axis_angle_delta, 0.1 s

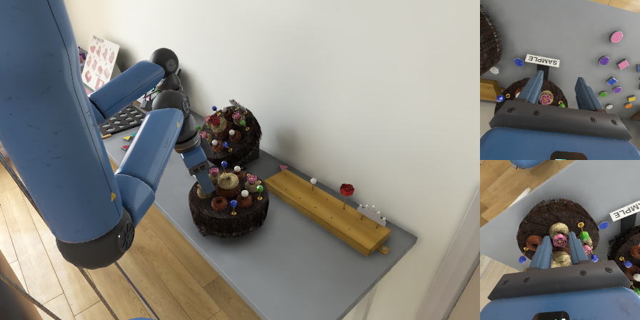R 370 -9 128, 25 -7 -97, 25 97 -1, 35. L 428 236 147, 7 0 -100, -5 100 0, 63. Camera 59 -595 620, 49 68 -54, 80 -59 -2

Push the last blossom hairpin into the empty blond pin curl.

right position: 0.0 0.0 0.1; rotation: 0.96 0.02 0.26 0.2; gripper: 3.8
left position: 0.0 0.0 0.0; rotation: 0.86 0.20 -0.47 0.1
